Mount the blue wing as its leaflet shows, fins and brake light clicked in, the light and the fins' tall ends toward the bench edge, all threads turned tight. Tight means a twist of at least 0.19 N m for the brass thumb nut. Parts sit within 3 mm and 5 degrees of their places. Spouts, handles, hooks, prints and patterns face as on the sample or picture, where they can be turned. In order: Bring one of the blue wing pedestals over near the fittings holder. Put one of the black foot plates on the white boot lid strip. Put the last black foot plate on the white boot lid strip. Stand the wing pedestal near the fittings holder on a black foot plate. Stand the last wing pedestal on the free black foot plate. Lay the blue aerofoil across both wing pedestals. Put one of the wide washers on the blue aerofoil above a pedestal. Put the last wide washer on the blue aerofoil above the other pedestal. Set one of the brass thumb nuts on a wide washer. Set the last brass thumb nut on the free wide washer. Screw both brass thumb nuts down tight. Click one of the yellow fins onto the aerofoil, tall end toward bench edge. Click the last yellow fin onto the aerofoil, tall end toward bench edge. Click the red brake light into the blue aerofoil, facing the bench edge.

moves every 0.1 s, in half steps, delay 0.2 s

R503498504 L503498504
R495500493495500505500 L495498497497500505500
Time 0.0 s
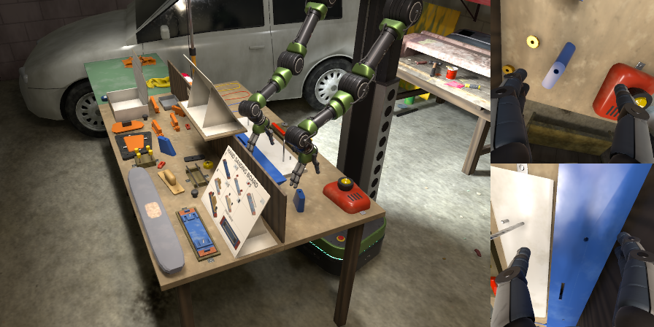C533 R513759683500600500423500437126t500425646i512574647m488574647e550674736 L559759620500600500577500563126t500575645i512426647m488426647e609673660

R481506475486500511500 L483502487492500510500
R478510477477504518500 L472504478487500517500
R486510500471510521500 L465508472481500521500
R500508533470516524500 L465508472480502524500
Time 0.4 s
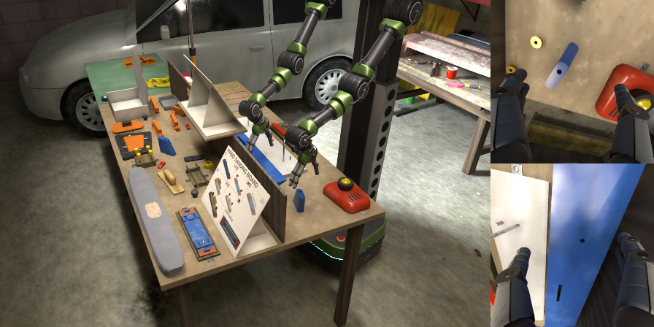C533 R511760681497600496423495437126t500425646i512574647m488574647e550674736 L558760618497600498577504563126t500575645i512426647m488426647e609673660

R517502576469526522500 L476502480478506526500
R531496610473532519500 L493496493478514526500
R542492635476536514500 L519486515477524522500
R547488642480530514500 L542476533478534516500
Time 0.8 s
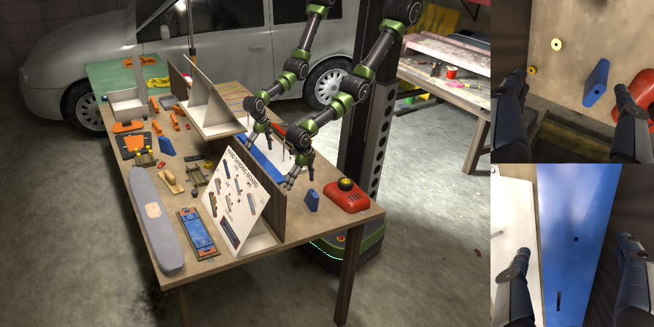C533 R510761685484597481419476447126t500425646i512574647m488574647e558686749 L552761613484598488577520561126t500575645i512426647m488426647e610675662

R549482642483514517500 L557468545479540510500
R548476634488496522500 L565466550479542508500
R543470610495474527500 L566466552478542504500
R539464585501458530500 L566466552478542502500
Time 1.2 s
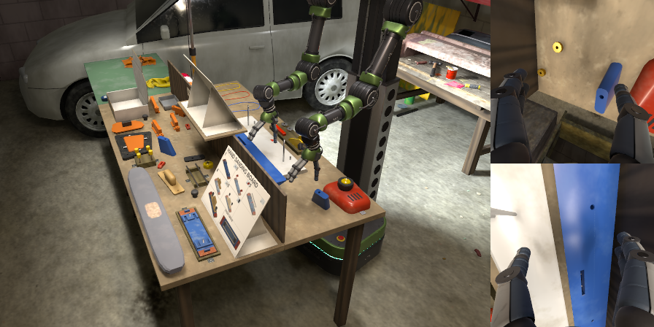C533 R517759707473592473415464462126t500425646i512574647m488574647e577698774 L557757618473594480584533543126t500575645i512426647m488426647e624688673

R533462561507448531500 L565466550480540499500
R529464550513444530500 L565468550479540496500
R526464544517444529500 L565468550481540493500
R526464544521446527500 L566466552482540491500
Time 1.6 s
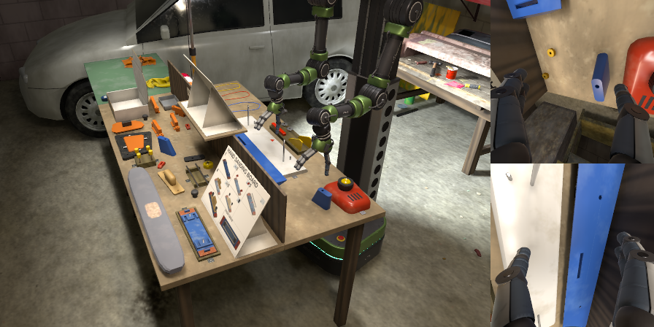C533 R523754721465587466432451445126t500425646i512574647m488574647e592700789 L568752626466591477591538518126t500575645i512426647m488426647e638696686

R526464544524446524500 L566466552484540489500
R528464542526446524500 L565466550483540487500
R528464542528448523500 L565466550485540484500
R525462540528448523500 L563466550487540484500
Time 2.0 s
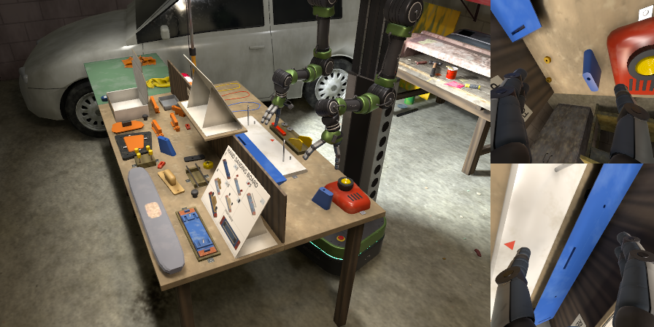C533 R527748728463586465460451422126t500425646i512574647m488574647e598699797 L578747634465590475594534494126t500575645i512426647m488426647e651699696

R525462540528448522500 L563466550491540481500
R526464542530446519500 L563466550492540479500
R526464542533446515500 L563466548492540479500
R523464541535446512500 L563466548492542479500
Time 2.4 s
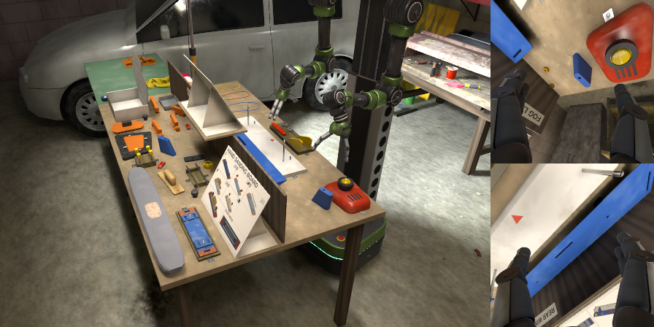C533 R531742734462586467491461408126t500425646i512574647m488574647e602698803 L588741641468592476592524471126t500575645i512426647m488426647e661700703

R523464541536446506500 L563466548494542479500
R523464541537446502500 L563466548498542476500
R523464541536444498500 L561466548500540476500
R523462539535444494500 L561468548502540475500
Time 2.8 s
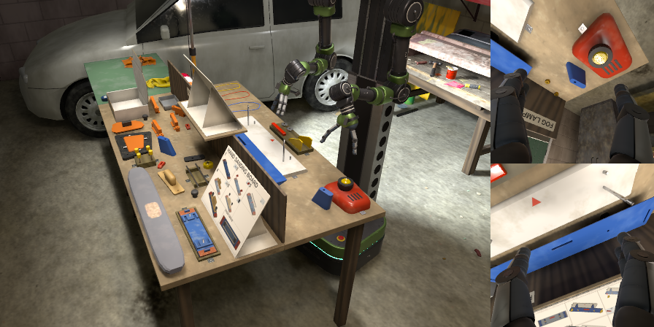C533 R535736740466590472522479405126t500425646i512574647m488574647e605696809 L598736649474594480585512449126t500575645i512426647m488426647e671699708

R521464537535444490500 L559468547504540477500
R520468533534448484500 L556470543504538479500
R515476526529460481500 L544476533507532483500
R509484517523472482500 L532482523507522484500
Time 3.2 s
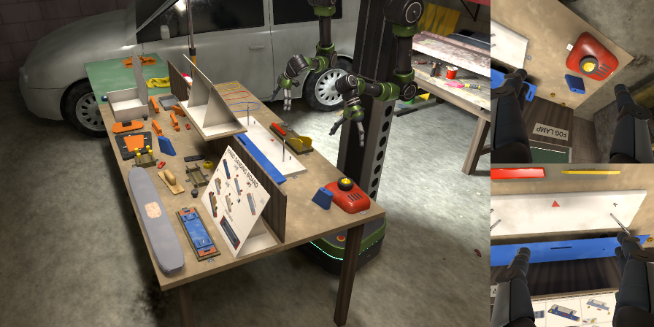C533 R539731747477596482550496414126t500425646i512574647m488574647e606695812 L608731657483597485573502431126t500575645i512426647m488426647e680698711

R506490509514484487500 L518490513
hold
R500498502 L503498504502502498500
hold
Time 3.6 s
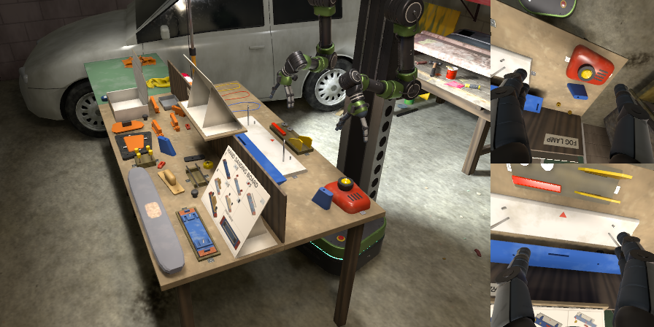C533 R540728750488599491563500422126t500425646i512574647m488574647e605696810 L613728661489599490564500423126t500575645i512426647m488426647e684696713

hold
hold
hold
R487500506498510498500
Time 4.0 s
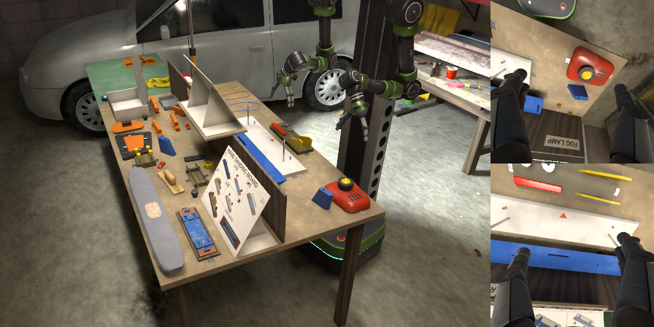C533 R540728750489599491564500423126t500425646i512574647m488574647e605696809 L613728661490599491563499423126t500575645i512426647m488426647e684696713

R471500511494518499500
R450500519490530500500
R435500525486540500500
R424498529484546503500
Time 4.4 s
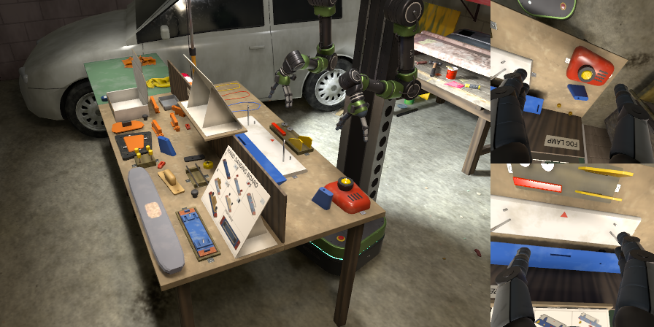C533 R538728751489599490559499419126t500425646i512574647m488574647e605697808 L613728661490599491563500423126t500575645i512426647m488426647e684696713

R419498534482550503500
R421500536483550505500
R426500541483552505500
R431500545485552507500
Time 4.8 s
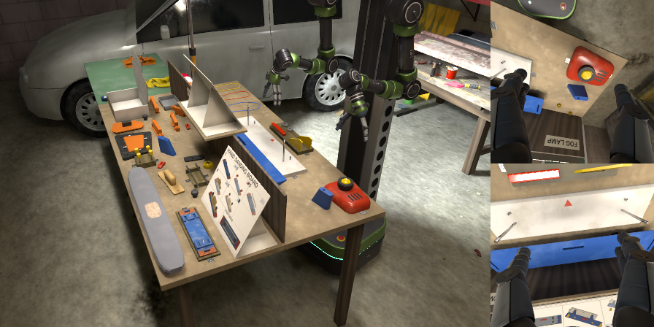C533 R526728755485598484537491408126t500425646i512574647m488574647e605698800 L613728661490599491563500423126t500575645i512426647m488426647e684696713

R438498551485552509500
R445498556486552511500
R452500561486552511500
R456500562486552513500
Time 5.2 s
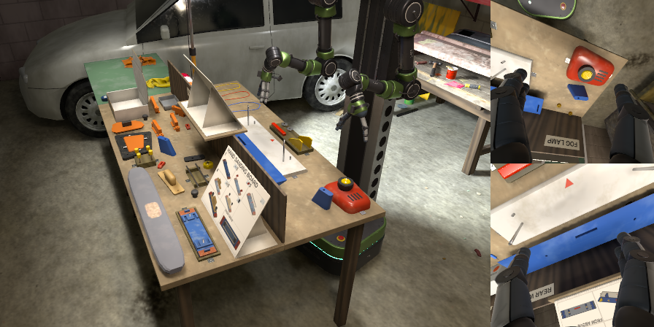C533 R514728762477595481510483402126t500425646i512574647m488574647e602699794 L613728661490599491563500423126t500575645i512426647m488426647e684696713

R458500564486550513500
R460500564488550514500
R461502566490550514500
R465508569490552514500
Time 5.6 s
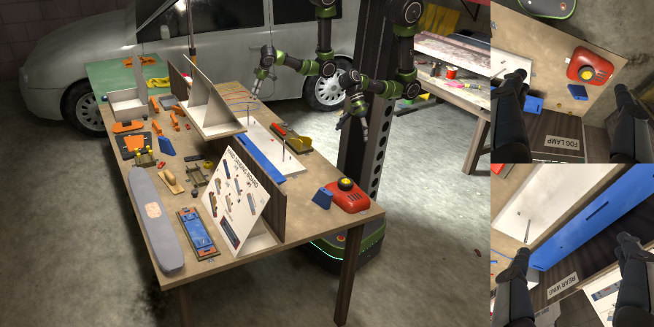C533 R507728772465592481484475405126t500425646i512574647m488574647e601699792 L613728661490599491563500423126t500575645i512426647m488426647e684696713

R470514574491552516500
R477522579493552516500
R484528584495552517500
R491536589495552517500
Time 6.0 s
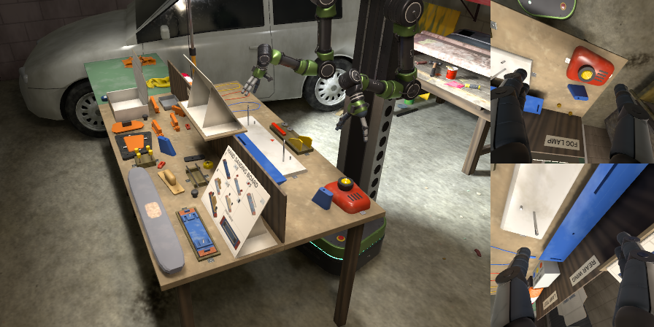C533 R500730783454588488460467414126t500425646i512574647m488574647e600699790 L613728661490599491563500423126t500575645i512426647m488426647e684696713

R495542590495550519500
R498544592497550519500 L502500500
R499544587499548516500
R499538575500540514500
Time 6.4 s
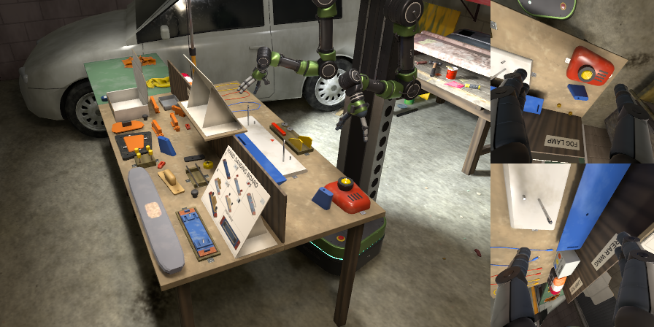C533 R498736797444583500441460430126t500425646i512574647m488574647e603699788 L613728661490599491563500423126t500575645i512426647m488426647e684696713

R500530557500532510500
R500518536501520508500
hold
hold
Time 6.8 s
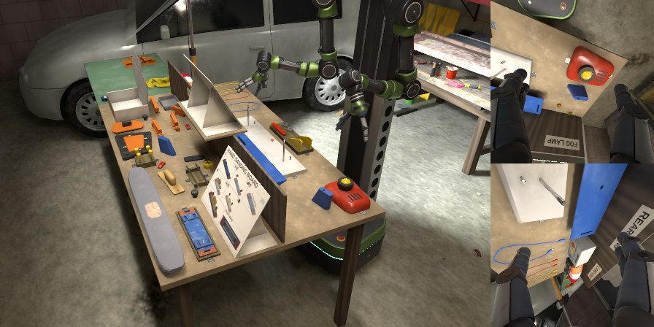C533 R498742809439578512431455444126t500425646i512574647m488574647e605699787 L613728661490599491563500423126t500575645i512426647m488426647e684696713

hold
hold
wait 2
R502490486499492496500
R502482467499482494500
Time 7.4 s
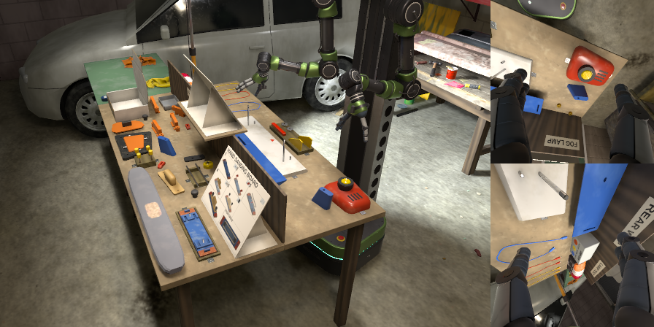C533 R498742811438577514430454446126t500425646i512574647m488574647e605699786 L613728661490599491563500423126t500575645i512426647m488426647e684696713

R502468443500470490500
R503460426502460486500
R505456414501454484500
R507454410503450481500
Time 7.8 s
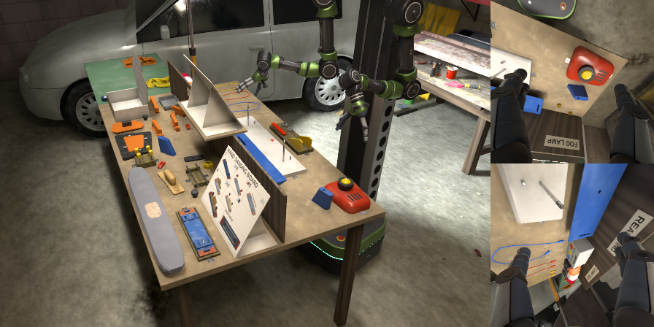C533 R498739805440580508434457439126t500425646i512574647m488574647e605699787 L613728661490599491563499423126t500575645i512426647m488426647e684696713

R509458409503450483500
R513462412505448483500
R518468418505448483500
R525476423507448483500
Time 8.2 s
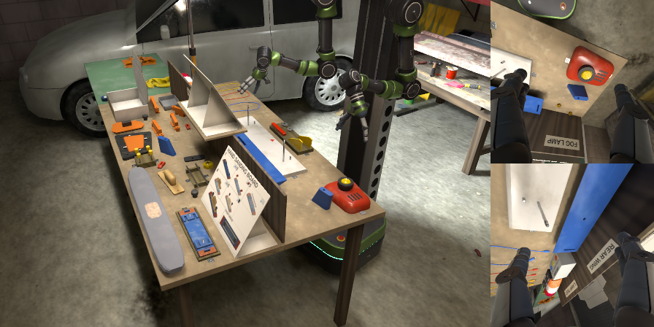C533 R499733790448585495449464422126t500425646i512574647m488574647e603699789 L613728661490599491563499423126t500575645i512426647m488426647e684696713

R532482427507448484500
R539490432509448484500
R542494436510450486500
R544498438512450488500
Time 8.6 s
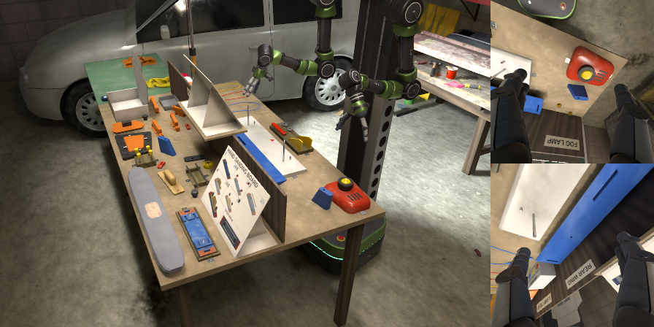C533 R503729777459590485470471409126t500425646i512574647m488574647e600700790 L613728661490599491563499423126t500575645i512426647m488426647e684696713

R546498437512450488500
R548500439514448487500
R551498442514448489500
R556498446515448491500
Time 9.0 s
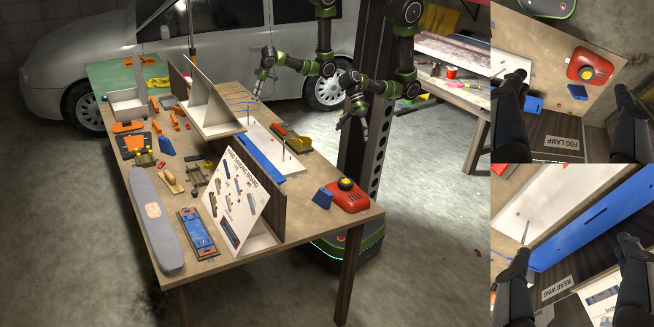C533 R510729767471594481495479402126t500425646i512574647m488574647e601699792 L613728661490599491563499423126t500575645i512426647m488426647e684696713

R562498451515448493500
R569498455515450493500
R577500462517450493500
R581498466517450495500
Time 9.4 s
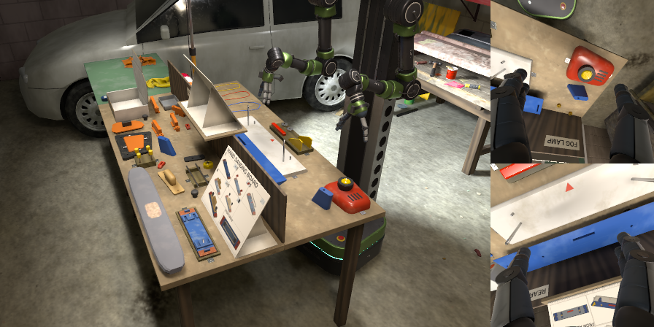C533 R519729758481597483523487403126t500425646i512574647m488574647e602699795 L613728661490599491563499423126t500575645i512426647m488426647e684696713

R584500469516450497500
R580500472516452497500
R569500476512460498500
R551498481510468498500
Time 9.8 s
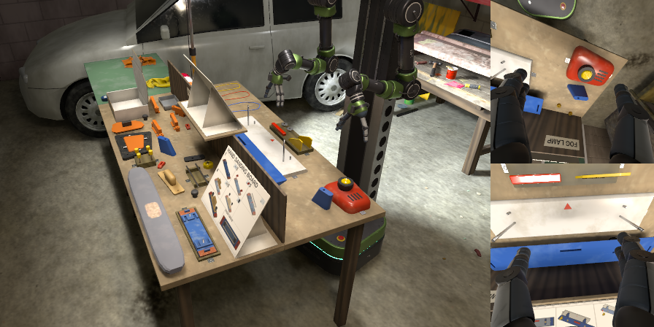C533 R532729752487598488548496413126t500425646i512574647m488574647e605698802 L613728661490599491563500423126t500575645i512426647m488426647e684696713

R532500488506480499500
hold
hold
hold
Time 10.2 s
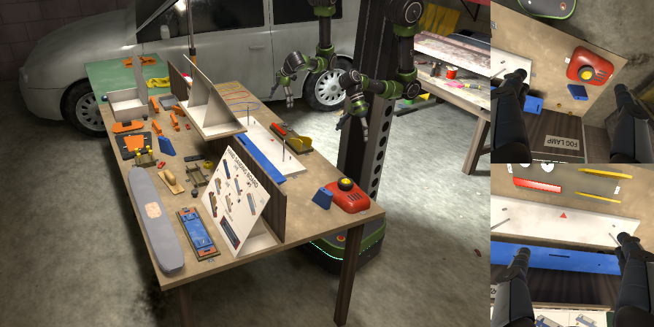C533 R540729750489599492562500422126t500425646i512574647m488574647e605697808 L613728661490599491563500423126t500575645i512426647m488426647e684696713

R502498502
hold
B500502500
B498506498
B496513497
B494520495
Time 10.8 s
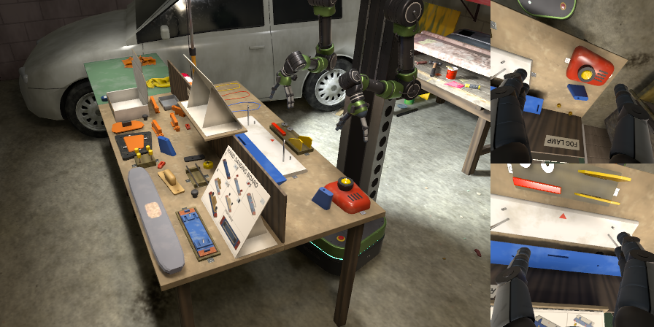C533 R540729749490599492563500422126t500425646i512574647m488574647e605697808 L613728661490599491563499423126t500575645i512426647m488426647e684696712

B492528493
B490534491
B489540490
B487546489
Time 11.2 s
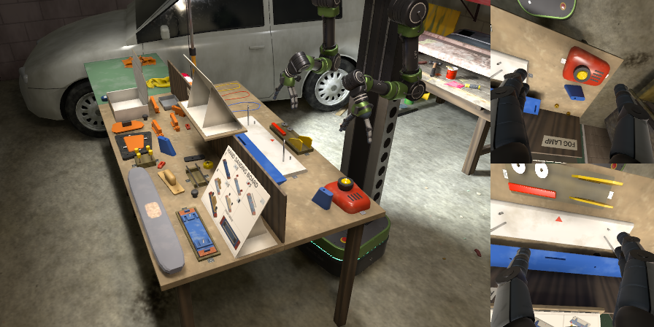C533 R546729747490599492562500421126t500425646i512574647m488574647e612697804 L618728657490599491562499422126t500575645i512426647m488426647e690696707

B486551488
B485556486
B484560485
B482563484
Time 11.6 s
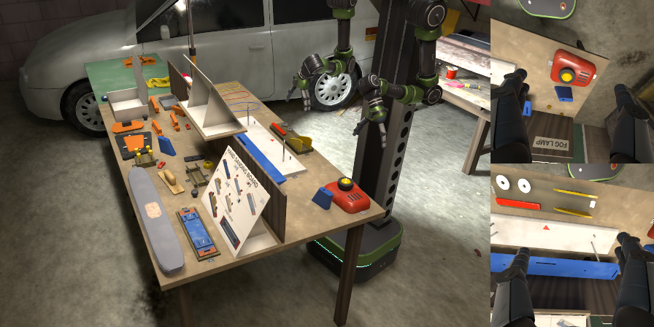C533 R563729738489599492559500420126t500425646i512574647m488574647e630697794 L632728646490599491560499420126t500575645i512426647m488426647e705696694

B482566484
B481569483
B481570483
B481570483
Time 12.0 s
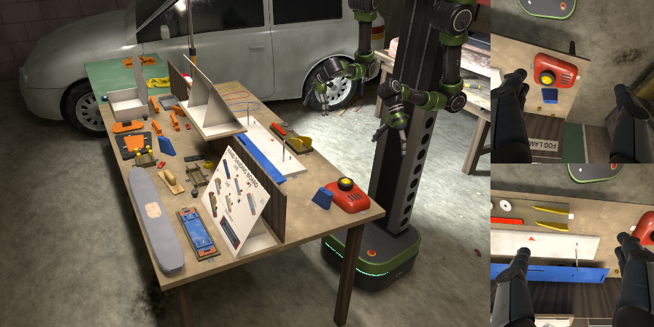C533 R584729725489599492556500417126t500425646i512574647m488574647e654697778 L649728630489599492556499417126t500575645i512426647m488426647e724696675

B481570483
B481570482
B481569483
B482567484
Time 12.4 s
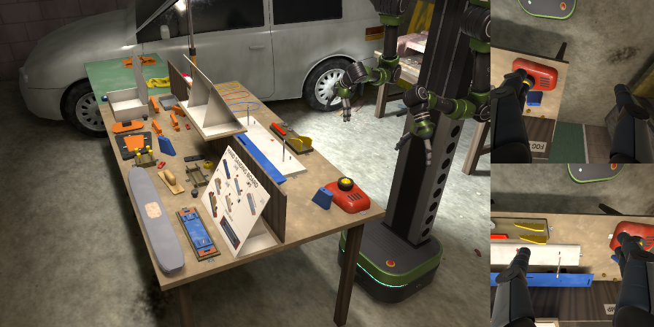C533 R608728710488599493551500414126t500425646i512574647m488574647e680697759 L668728611489599493552500414126t500575645i512426647m488426647e745696653

R500500500 B482563484
B483560485
B484556486
B486551487
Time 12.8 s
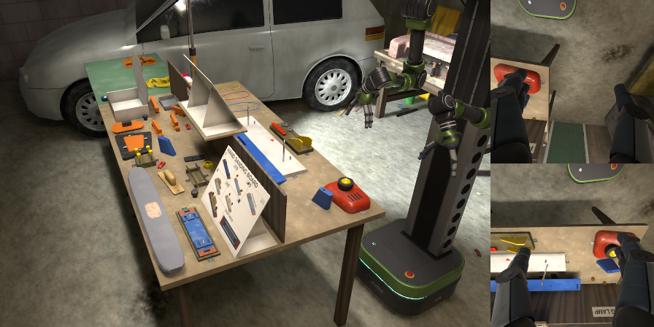C533 R630728694488599494547500412126t500425646i512574647m488574647e704697740 L685728592488599493547500412126t500575645i512426647m488426647e764696630

B488545488
B489540490
B490534492
B492528494
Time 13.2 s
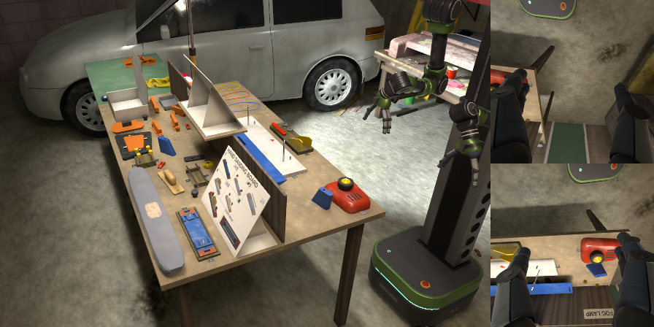C533 R647728681488599494543500410126t500425646i512574647m488574647e722697724 L697728578488599494544500410126t500575645i512426647m488426647e777696612

B494521495
B496514496
B498506498
B500503498
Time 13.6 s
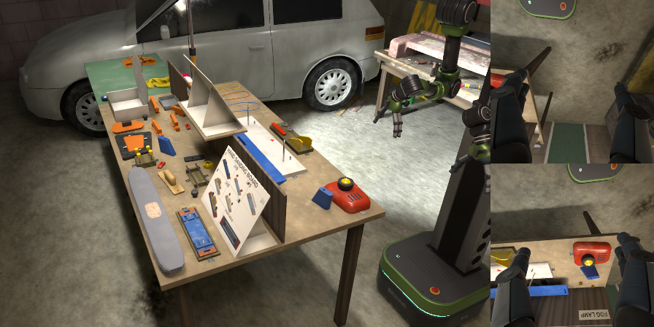C533 R655728673488599495542500409126t500425646i512574647m488574647e732697715 L704728569488599494542500409126t500575645i512426647m488426647e785696602

B500506493
B500512486
B500518479
B500524472
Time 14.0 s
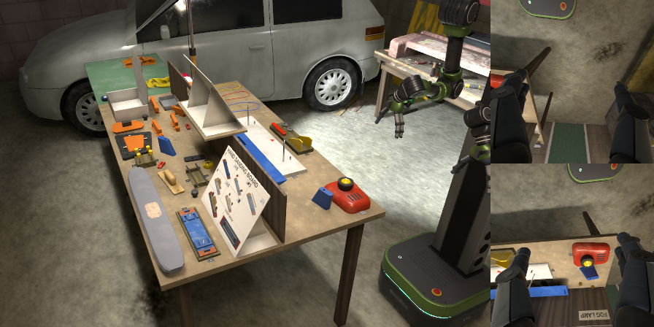C533 R657729673488599494540500409126t500425646i512574647m488574647e734697713 L704728568488599494541499409126t500575645i512426647m488426647e786696599

B501530465
B501535459
B501539454
B501543448
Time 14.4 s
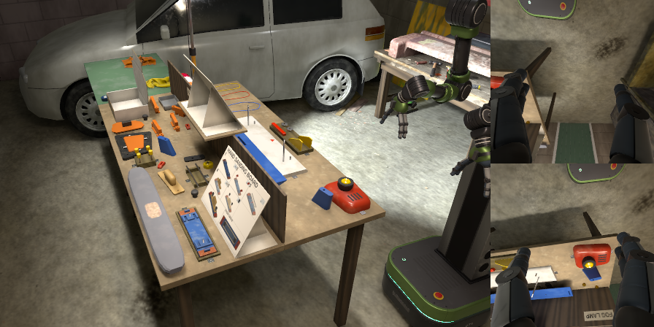C533 R662729672487599495533500406126t500425646i512574647m488574647e742697705 L701728563487599495534499406126t500575645i512426647m488426647e785696588

B502548443
B503553438
B503556433
B503560429
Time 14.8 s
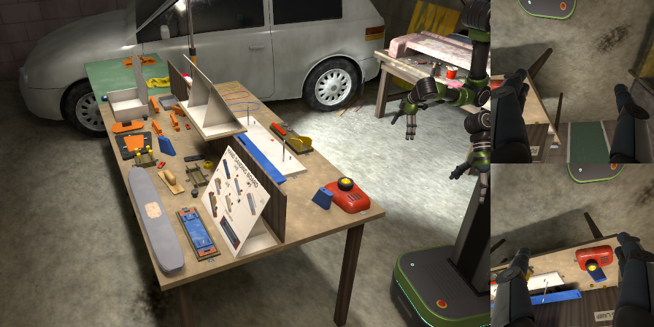C533 R672729669487599497519500402126t500425646i512574647m488574647e757697690 L694728556487599497519499402126t500575645i512426647m488426647e781696568

B503563426
B504565423
B504567420
B504569417
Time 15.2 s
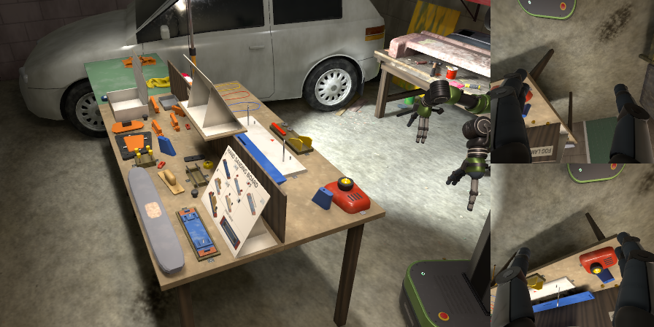C533 R685728661487599500498500400126t500425646i512574647m488574647e772697665 L684728546486599500498499400126t500575645i512426647m488426647e771696540

B505570416
B505571415
B505572415
B504571415
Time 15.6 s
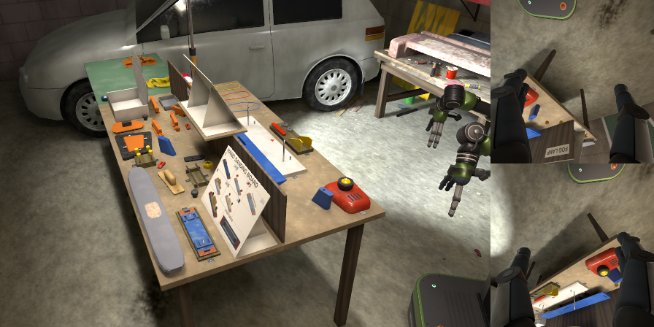C533 R699728650487599503474500404126t500425646i512574647m488574647e784697632 L669728539487599503474499403126t500575645i512426647m488426647e752696512

B505570416
B504569418
B504568420
B504566422
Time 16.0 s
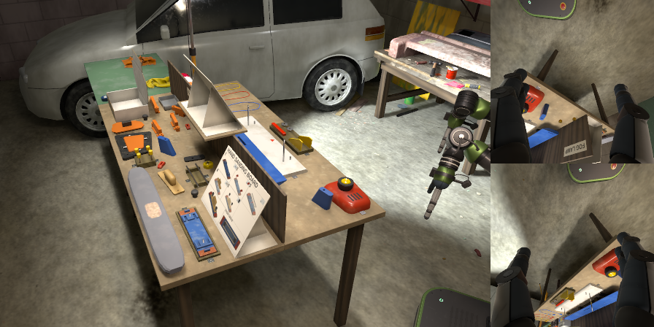C533 R708728635488599507450500413126t500425646i512574647m488574647e786697597 L652728535488599506451500413126t500575645i512426647m488426647e726696489

B504564424
B503560428
B503557432
B503553437
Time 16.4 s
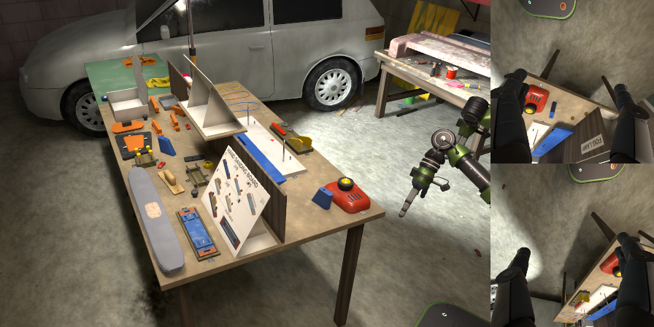C533 R714728620490599509432500427126t500425646i512574647m488574647e781697565 L636728535490599509432500427126t500575645i512426647m488426647e697696473

B502550441
B501545447
B501540452
B501535458
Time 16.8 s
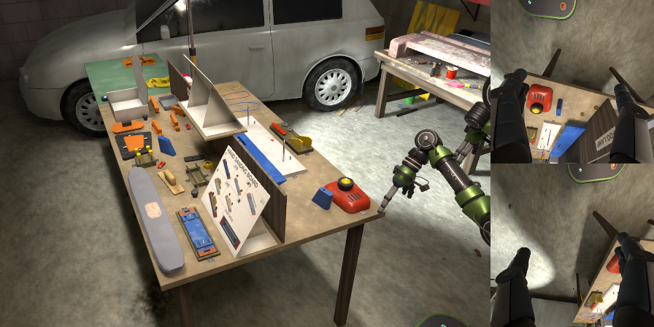C533 R715728607492599511419500441126t500425646i512574647m488574647e771697540 L623728539492599511419500441126t500575645i512426647m488426647e671696466

B501530464
B500525471
B500519477
B500513484
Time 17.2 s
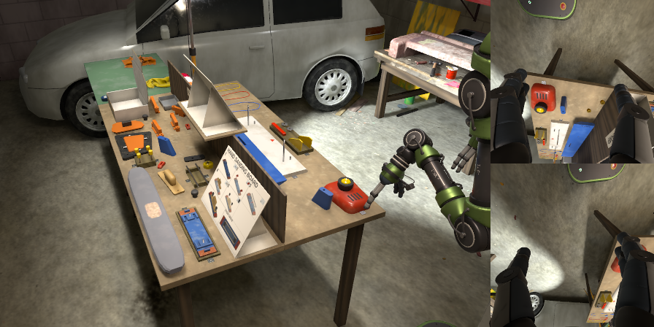C533 R715728598494599512412500452126t500425646i512574647m488574647e762697524 L615728542493599512412500452126t500575645i512426647m488426647e653696464

B500508491
hold
B500503500
B500507500
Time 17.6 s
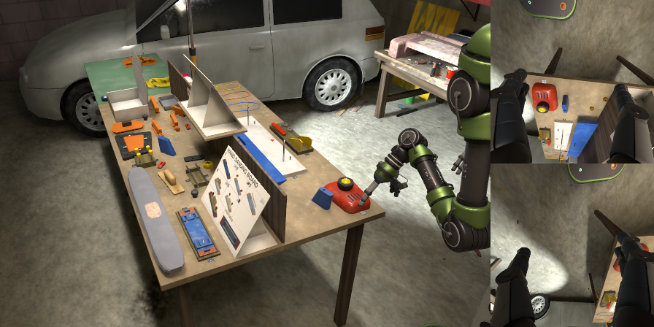C533 R715728594494599512410500457126t500425646i512574647m488574647e758697518 L611728544494599512410500457126t500575645i512426647m488426647e646696463

B500512500
B500517500
B500521500
B500526499
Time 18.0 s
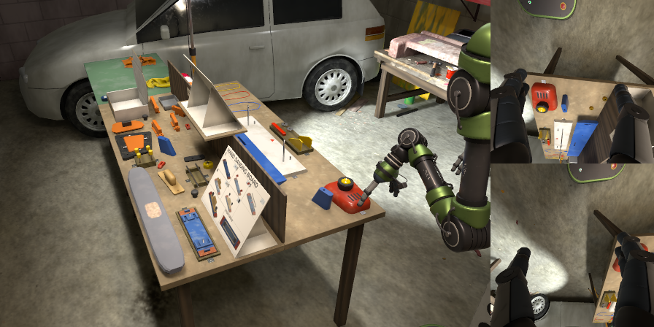C533 R714729594494599512410500457126t500425646i512574647m488574647e755697517 L610728543493599512410499457126t500575645i512426647m488426647e643696462

B500530499
B500533499
B500537500
B500541500
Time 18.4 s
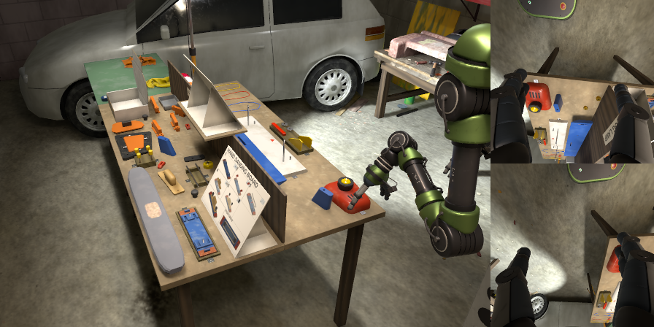C533 R704729589494599512410500457126t500425646i512574647m488574647e746697512 L600728539494599512410499457126t500575645i512426647m488426647e634696458

B500545499
B500548499
B500551499
B500555499
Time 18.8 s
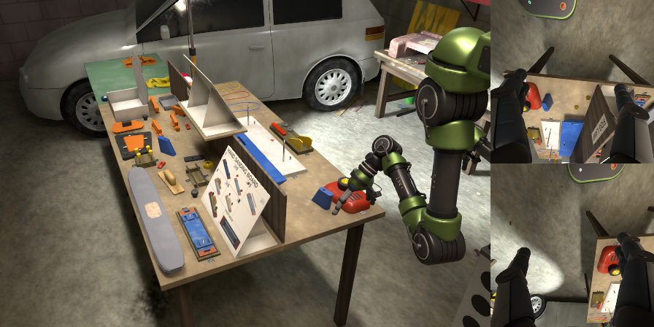C533 R689729581494599512410500457126t500425646i512574647m488574647e730697505 L585728532494599512410499457126t500575645i512426647m488426647e618696450

B500558499
B500560499
B500562499
B500565499
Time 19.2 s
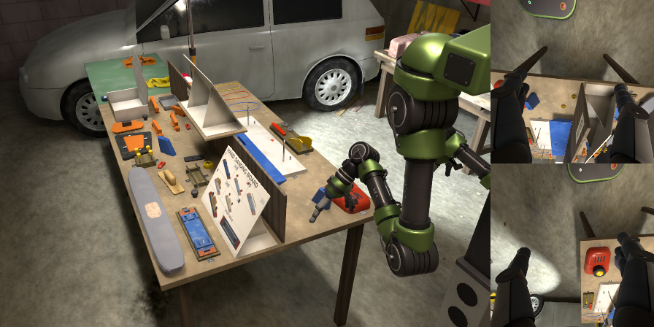C533 R668729571494599512409500458126t500425646i512574647m488574647e709697495 L564728522494599512410499457126t500575645i512426647m488426647e597696441

B500567499
B500568499
B500570499
B500572499
